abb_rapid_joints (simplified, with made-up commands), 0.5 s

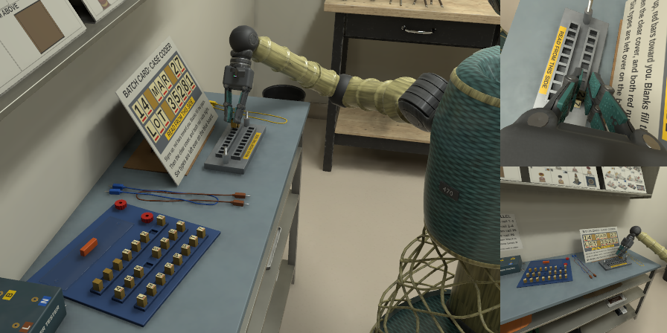R joints 144 118 66 120 101 97 -32, 452 -619 80, 38 37 -85, 69 -73 0, 15. Torso joints 450. Base. Camera 1295 830 939, -45 -72 -52, -85 53 1
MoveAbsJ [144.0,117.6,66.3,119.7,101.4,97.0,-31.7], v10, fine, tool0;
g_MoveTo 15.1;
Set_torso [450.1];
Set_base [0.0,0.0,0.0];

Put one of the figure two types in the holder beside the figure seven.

MoveAbsJ [143.8,117.7,66.2,119.9,101.2,96.9,-31.6], v10, fine, tool0;
g_MoveTo 8.4;
